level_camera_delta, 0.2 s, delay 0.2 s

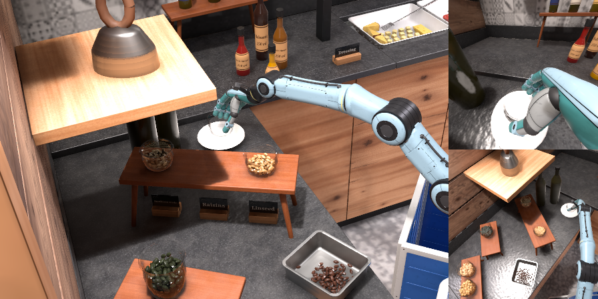R -91 1195 1748, -53 83 -16, -29 0 96, 83, tips 18 7 148, 24 109 149, 5 105 149, -15 102 145, -33 104 130. Camera 1275, -4 60 80, 100 7 0

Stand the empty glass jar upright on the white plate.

R499509500500500500485t502531497i499481500m501488498r500500500
